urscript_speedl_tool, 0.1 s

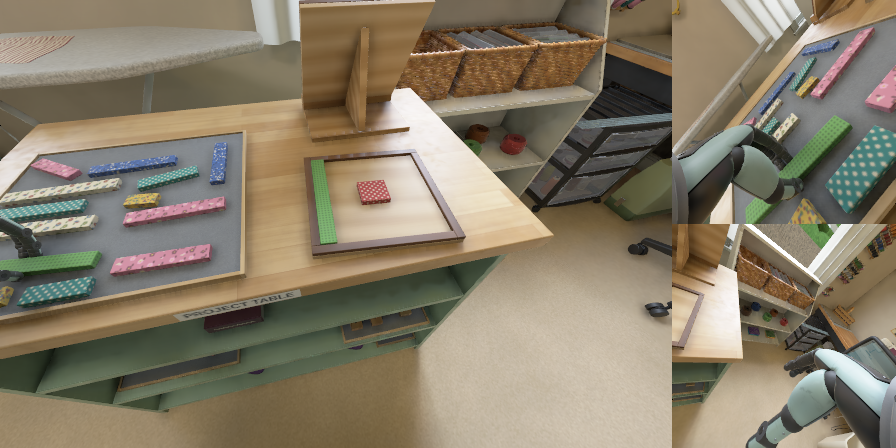R 334 108 82, -10 99 -1, 56 7 82, 81, tips 13 -10 103, 18 89 104, 3 90 105. L -418 291 175, 0 100 0, 13 0 -99, 20, tips 13 -23 104, 17 -56 105, 4 -56 105. Base. Camera 1093, 0 77 64, 100 0 0

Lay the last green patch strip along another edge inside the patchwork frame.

speedl(in_tool([0.004, 0.000, -0.001, 0.00, 0.00, 0.00]), a=5) # right
rq_move(0) # right
set_thumb([0.000, 0.000, 0.000]) # right
set_index([0.000, 0.000, 0.000]) # right
set_middle([0.000, 0.000, 0.000]) # right
speedl(in_tool([0.009, 0.001, -0.097, 0.00, 0.00, 0.00]), a=5) # left
rq_move(238) # left
set_thumb([0.000, 0.000, 0.000]) # left
set_index([0.000, 0.000, 0.000]) # left
set_middle([0.000, 0.000, 0.000]) # left
set_base([0.000, 0.000, 0.00])
